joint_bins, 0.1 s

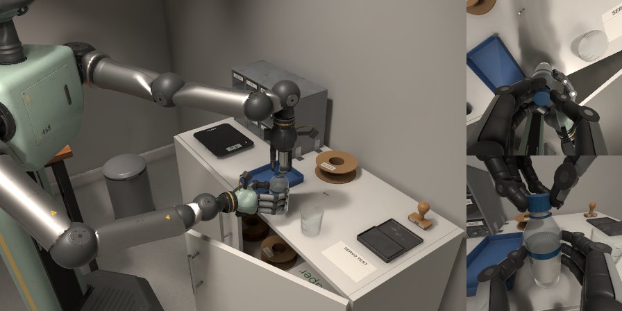R joints 52 18 -83 75 15 -13 148, 725 117 873, 75 64 -16, 65 -76 0, 49, tips 0 -34 145, 23 33 147, 0 32 146, -23 32 146. L joints 78 -13 -14 18 52 -104 67, 738 120 955, -3 1 -100, 21 -98 -2, 21, tips 0 17 144, 23 -6 142, 0 -22 147, -23 -13 145. Torso joints 693. Camera 864 -848 1621, -23 81 -53, 97 24 -5

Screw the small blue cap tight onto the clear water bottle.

128 128 128 128 128 128 128 69 128 128 128 128 128 128 128 128 128 128 128 128 123 130 124 138 121 122 99 13 128 129 130 128 126 129 128 128 128 128 128 128 128
